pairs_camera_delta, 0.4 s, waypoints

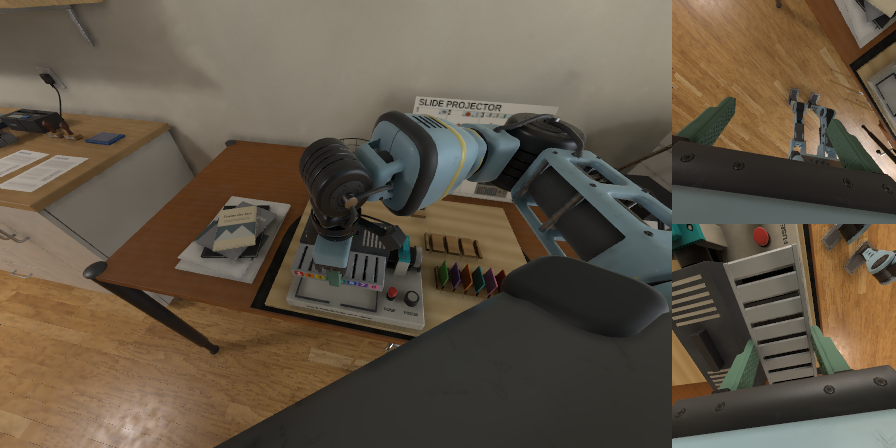R 5 76 425, 3 63 78, -20 77 -61, 59. L -396 38 130, 0 68 74, 91 -30 28, 110. Base. Head -24 47. Camera 522, 0 -68 -73

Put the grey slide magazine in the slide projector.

R: position x=+0 y=+43 z=+46 rotation rx=+0.0 ry=-0.1 rz=-0.3 grip=-8 | L: position x=+0 y=+0 z=+0 rotation rx=-0.1 ry=+0.0 rz=+0.0 | base forward=+0 left=+0 turn_left=+0.0
